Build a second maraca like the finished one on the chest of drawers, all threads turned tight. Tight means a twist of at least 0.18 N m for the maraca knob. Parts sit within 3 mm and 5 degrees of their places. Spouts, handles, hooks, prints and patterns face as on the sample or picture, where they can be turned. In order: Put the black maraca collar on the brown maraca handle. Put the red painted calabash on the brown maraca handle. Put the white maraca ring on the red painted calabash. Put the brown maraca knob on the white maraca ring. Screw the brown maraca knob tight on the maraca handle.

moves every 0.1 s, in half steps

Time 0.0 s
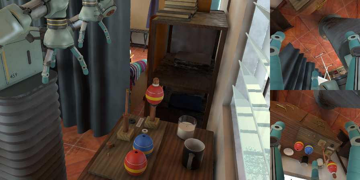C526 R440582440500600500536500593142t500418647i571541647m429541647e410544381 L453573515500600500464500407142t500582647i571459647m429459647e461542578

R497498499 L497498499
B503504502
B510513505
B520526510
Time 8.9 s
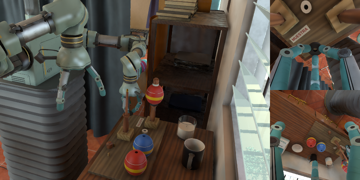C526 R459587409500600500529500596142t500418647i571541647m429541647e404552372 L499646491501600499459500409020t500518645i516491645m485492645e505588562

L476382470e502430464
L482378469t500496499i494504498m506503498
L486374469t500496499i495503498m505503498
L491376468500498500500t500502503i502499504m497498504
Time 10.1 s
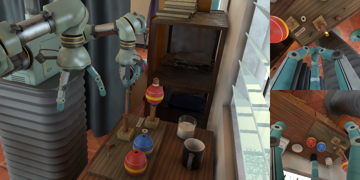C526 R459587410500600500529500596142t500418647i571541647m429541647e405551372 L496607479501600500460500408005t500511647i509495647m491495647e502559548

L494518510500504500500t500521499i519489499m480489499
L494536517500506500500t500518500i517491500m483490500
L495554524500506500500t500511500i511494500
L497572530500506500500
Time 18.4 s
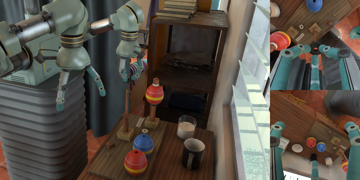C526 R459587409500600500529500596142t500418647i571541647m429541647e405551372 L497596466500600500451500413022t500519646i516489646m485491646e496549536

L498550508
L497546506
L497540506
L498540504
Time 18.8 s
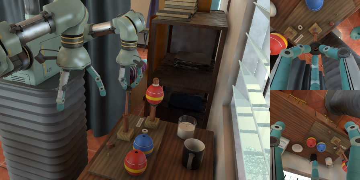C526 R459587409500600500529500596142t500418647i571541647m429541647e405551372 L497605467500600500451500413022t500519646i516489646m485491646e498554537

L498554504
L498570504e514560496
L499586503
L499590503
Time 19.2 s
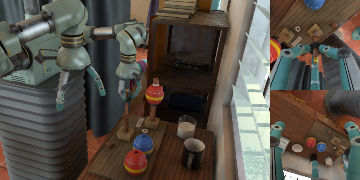C526 R459587409500600500529500596142t500418647i571541647m429541647e405551372 L497619467500600500451500413022t500519646i516489646m485491646e501564537

L499584503
L498562504
L498540504
L498518504
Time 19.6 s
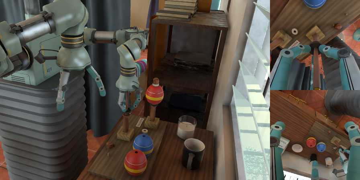C526 R459587409500600500529500596142t500418647i571541647m429541647e404551372 L497631467500600500451500413022t500519646i516489646m485491646e502573537

hold
hold
hold
R506506503t500508500i493496500m507496500 Lt500492496i491507495m510505495
R516518504t500512500i490494500m510494500 L499498503500498500500t500500498i499502498m501500498
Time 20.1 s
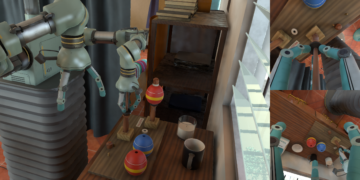C526 R460588409500600500529500596138t500423647i567539647m433539647e405552372 L497631467500600500451500413022t500519646i516490646m485491646e502574538

R534536506t500511500i490494500m510494500 Lt500509500i508497500m492495500
R551554508t500509499i491495499m509495499 L498496501500500500500t500512501i511495501m488493501
R567572507t500506500i491495500m509495500 L497486502t500511502i511494502m488493502
R578584508t500505500i491495500m509495500 L498474504t500505501i506496501m493496501
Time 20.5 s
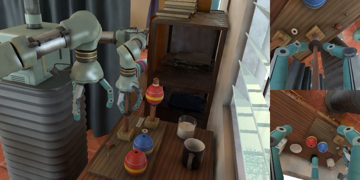C526 R470599410499600500529500596112t500434647i555532647m445532647e412556373 L497630467500600500451500413045t500531647i526485647m474485646e502573537

R584590509t500505500i496498500m504498500 L498450504
R584592509t500507500i496498500m504498500 L499428503
R584592509i500500499m500500499 L499406503
R583592507t500499500i494496500m506496500 L496396505
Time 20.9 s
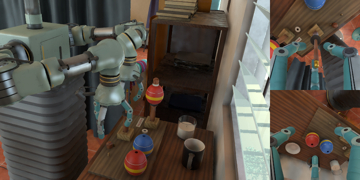C526 R486617411499600500529500596101t500441647i551529646m449529646e424565376 L497616467500600500451500413047t500531647i527484647m473484647e501565537

R584592509t500499500i498499500m502499500 L492394518500502500500e488438512
R581590508t500503500 L490402538
R577580509i496498500m504498500 L491422572498502501500
R565568508t500509500i490494500m510494500 L493442599498502501500
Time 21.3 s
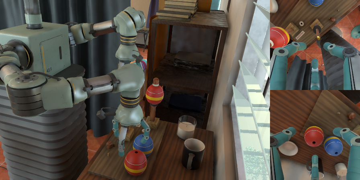C526 R502634412499600501529500596094t500443647i547527647m453527647e436575382 L496600475500600499450499413047t500531647i527484647m473484647e499553543

R546548508t500501500i498499500m502499500 L494458617
R529532506i504502500m496502500 L496464620
R513512502 L499468621
Rt500499500 L500470620
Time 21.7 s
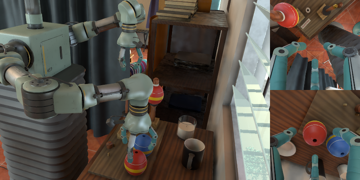C526 R507640413499600500529500596095t500444647i548527647m452527647e442579386 L496593497500600499450499413047t500531647i527484647m472484647e499549564

L502472619
L502474619503498501500e476496606
L505474620e471498605
L504474618
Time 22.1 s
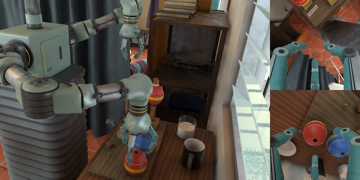C526 R507640413500600500529500596096t500444647i548528647m452528647e441579386 L497589520500600499451499413047t500531647i527484647m472484647e495548585

L504476606
L501480590
L499484563
L498488540
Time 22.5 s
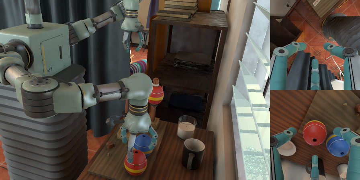C526 R507640413500600500529500596096t500444647i548528647m451528647e441579386 L498586535500600499451499413047t500531647i527484647m472484647e488547601

R497500499
L499496505
hold
hold
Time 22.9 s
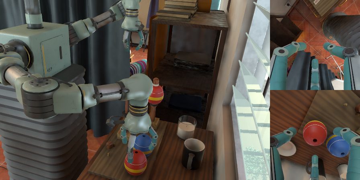C526 R507640413500600500529500596096t500444647i548528647m451528647e442579386 L498585537500600500451500413047t500531647i527484647m472484647e486547603

hold
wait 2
R497496499
R496496498 L496498498
hold
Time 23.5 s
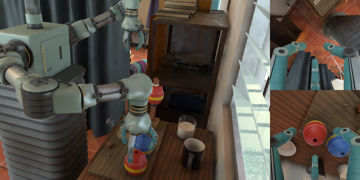C526 R507640413500600500529500596096t500444647i548528647m451528647e441579386 L498585537500600500451500413047t500531647i527484647m472484647e486547603

hold
hold
hold
R498506501
R501516502
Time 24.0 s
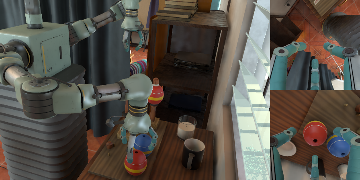C526 R507641412500600500529500596096t500444647i548528647m451528647e441579386 L498585536500600500451500413047t500531647i527484647m472484647e486547603

R501534502
R502548503
R501554502
R499550503
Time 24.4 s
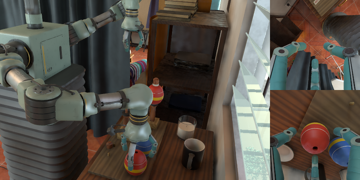C526 R508650413499600500529500596096t500444647i548528647m451528647e442584387 L498585536500600500451500413047t500531647i527484647m472484647e486547603

R498538501
R497528502
R498512501
hold
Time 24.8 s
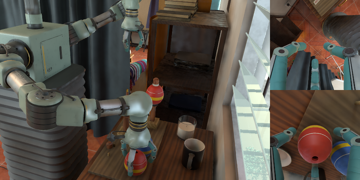C526 R508655413500600500529500596096t500444647i548528647m451528647e442588387 L498585536500600500451500413047t500531647i527484647m472484647e486547603

hold
R497498499t500505500i496498500m504498500
Rt500513500i490494500m510494500
Ri490494500m510494500
Rt500505500i495497500m505497500
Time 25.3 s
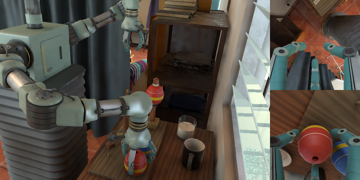C526 R508655413500600500529500596078t500454647i541524647m459524647e442588387 L498585536500600500451500413047t500531647i527484647m472484647e486547603

Rt500502499i496498499m504498499
Rt500506499i491495499m510495499
Rt500511498i486492497m514492497
hold
R498494501
R497486502i488493498
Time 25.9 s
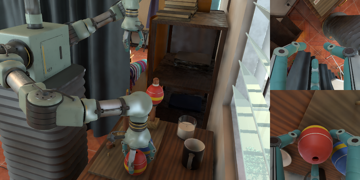C526 R508655413500600500529500596074t500455646i539522646m461523646e442588387 L498585536500600500451500413047t500531647i527484647m472484647e486547603

R497474502
R497458502m512492498
R494444506
R490428519
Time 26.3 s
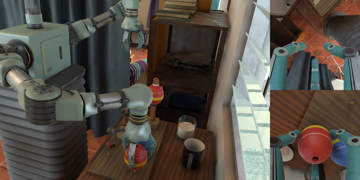C526 R507647413500600500529500596074t500455646i539522646m461523646e442584387 L498585536500600500451500413047t500531647i527484647m472484647e486547603

R482418536
R481408555
R480402569
R483400579
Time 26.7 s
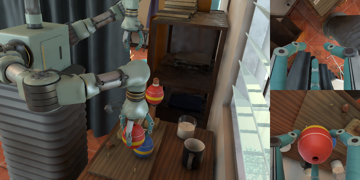C526 R505630424500600500529500596074t500455646i539522646m461523646e443575388 L498585536500600500451500413047t500531647i527484647m472484647e486547603

R484402581
R484402581
R482402580
R482402580
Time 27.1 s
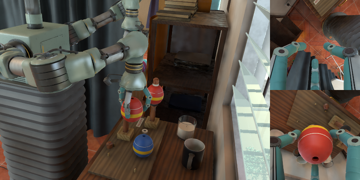C526 R502612439500600500529500596074t500455646i539522646m461523646e447564394 L498585537500600500451500413047t500531647i527484647m472484647e486547603

R482404580
R481406583
R480412585
R480432585
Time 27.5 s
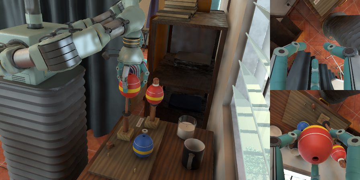C526 R499596455500600500529500596074t500455646i539522646m461523646e451553403 L498585537500600500451500413047t500531647i527484647m472484647e486547603

R482454580
R487474561
R491486540
R492494518m512491498 L496498498
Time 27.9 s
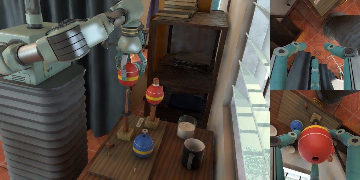C526 R497591466500600500529500596074t500455646i539522646m460522646e455549411 L498585537500600500451500413047t500531647i527484647m472484647e487547603

hold
hold
hold
hold
hold
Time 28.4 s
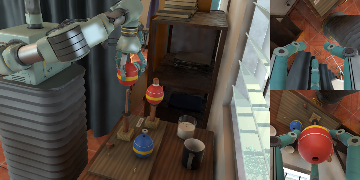C526 R497591466500600500529500596074t500455646i539522646m460522646e455549412 L498585537500600500451500413047t500531647i527484647m472484647e486547603

hold
hold
R498498497
hold
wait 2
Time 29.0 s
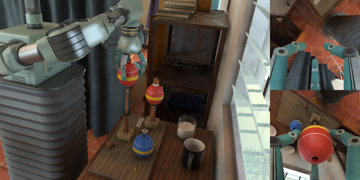C526 R497591466500600500529500596074t500455646i539522646m460522646e455549412 L498585537500600500451500413047t500531647i527484647m472484647e486547603

R495506499i489492498
R495516499
R496524498
R496528498
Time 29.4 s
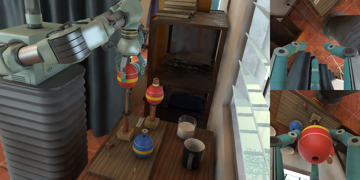C526 R497594466500600500529500596074t500455646i539522646m460522646e456551411 L498585537500600500451500413047t500531647i527484647m472484647e486547603

R496530498
R496536498
R496548498
R497564499
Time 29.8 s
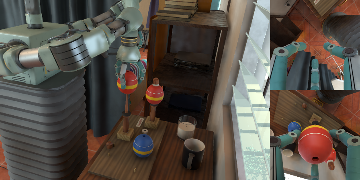C526 R497601466500600500529500596074t500455646i539522646m460522646e457556409 L498585537500600500451500413047t500531647i527484647m472484647e486547603

R497578499
R497584499
R496578498
R496568498
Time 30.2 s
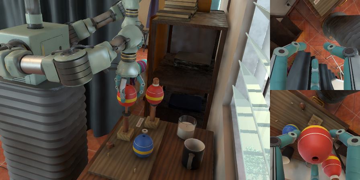C526 R497617466500600500529500596074t500455646i539522646m460522646e458567408 L498585537500600500451500413047t500531647i527484647m472484647e486547603

R495550499
R496532500
R497514499
R497504499
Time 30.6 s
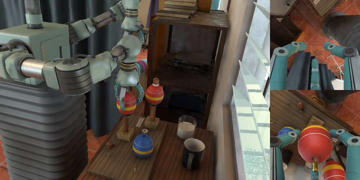C526 R497624466500600500529500596074t500455646i539522646m460522646e459572407 L498585537500600500451500413047t500531647i527484647m472484647e486547603

hold
hold
Le499496498
Le489480502
Le480464502
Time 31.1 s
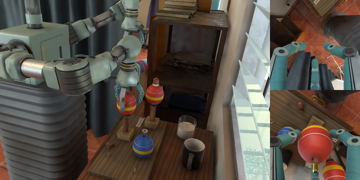C526 R497625466500600500529500596074t500455646i539522646m460522646e459572407 L498585537500600500451500413047t500531647i527484647m472484647e486546603

Le476456502
Le475456501
Le474456499
Le472456496
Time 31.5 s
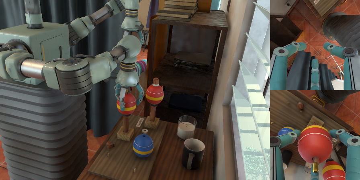C526 R497625466500600500529500596074t500455646i539522646m460522646e459572407 L498585537500600500451500413047t500531647i527484647m472484647e481537604

Le471454494
Le477462492
hold
hold
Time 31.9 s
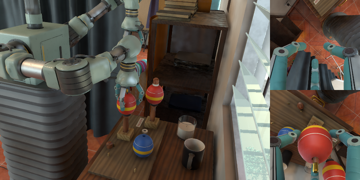C526 R497624466500600500529500596074t500455646i539522646m460522646e459572407 L498585537500600500451500413047t500531647i527484647m472484647e476530604

hold
hold
Rt500505499i495496499m506495499 L498500489t500494500i496503500m504502500
Rt500501500i499500500m500500501 L500506477
Rt500499500i501501500m499501500 L506514455503500501500i496503500m504502500
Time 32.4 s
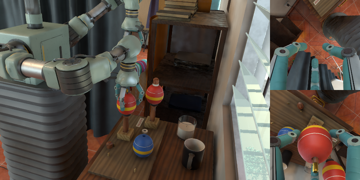C526 R497624466500600500529500596075t500454646i539522646m460522647e459572407 L498586535500600500451500413041t500527647i525486647m475485647e477530602

R496496498t500498500i502502500m498501500 L511522436t500497499i497502499m503502499
R496488498t500496500i503502500m497502500 L517528414504502500500t500500499i498501500m502501500
R496472498t500492500i507504500m493504500 L521536400504502500500
R497446495t500492500i508504500m493504500 L523540392505504501500t500501500
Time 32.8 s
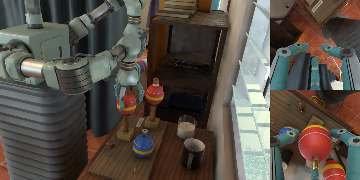C526 R497623466500600500529500596084t500449647i543524646m456525647e459571407 L501591521499600503450502413036t500525646i522487647m477487646e484530588

R493424488 L522542390
R480416461501502497500i503502500m498502500 L520542391504504500500
R463422432501504497500 L521542393504504500500
R444436408 L524544394504504500500
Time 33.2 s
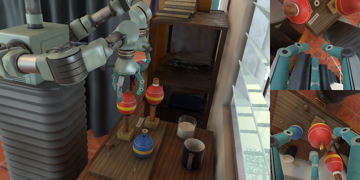C526 R494609459501600500530500595096t500444646i548528646m451528647e453561402 L506600501498600506448504415036t500526646i522488647m478487647e491533565

R434446399 L528548393503502501500
R427454399 L534554399503502501500
R427456402 L539562408504500500500
R426458404 L540572421504498500500
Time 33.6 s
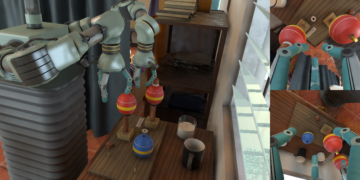C526 R481600440501600501531499595096t500444646i548528646m451528647e437556387 L513610481497600509447506416036t500526646i522488647m478487647e494541543

R426460404499498503500 L540582433504498500500
R424460405 L534594448503500501500
R425460407 L527602459505502501500
R433462416 L520608470505502501500
